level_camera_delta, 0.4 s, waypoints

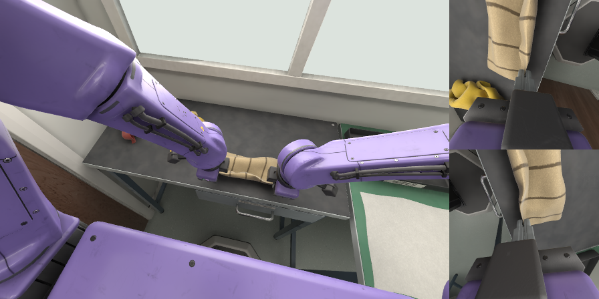R 157 515 200, 4 98 19, 22 -19 96, 3. L -31 515 242, 4 98 19, -21 19 -96, 2. Base. Head 12 58. Camera 1358, 0 85 53, 100 0 0

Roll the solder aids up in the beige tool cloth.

R496512488504500499502 L497512492504501499498 B500500500
